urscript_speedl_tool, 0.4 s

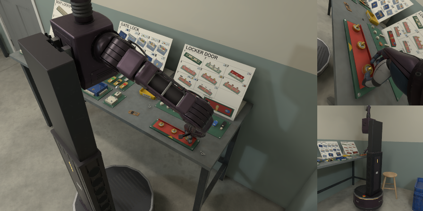R 145 977 809, 0 100 1, -16 -1 99, 19, tips 14 17 91, 14 61 92, 6 37 55, -8 35 48, -18 35 44. Base. Camera 1803, 0 68 73, 100 0 0

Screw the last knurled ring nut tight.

speedl(in_tool([0.003, 0.001, 0.001, 0.00, -0.01, -2.22]), a=5)
rq_move(200)
set_thumb([0.000, 0.000, 0.000])
set_index([-0.003, 0.000, -0.002])
set_middle([0.000, -0.003, 0.008])
set_ring([0.000, 0.000, 0.010])
set_little([0.000, -0.002, 0.003])
set_base([0.000, 0.000, 0.000])
